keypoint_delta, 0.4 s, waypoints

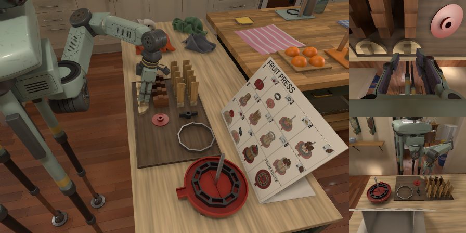R -131 619 745, -25 97 -4, 17 0 -99, 40. Base. Camera 702, 0 71 70, 100 0 0

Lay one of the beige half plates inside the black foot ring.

R500534501499500501499500501 B500500500
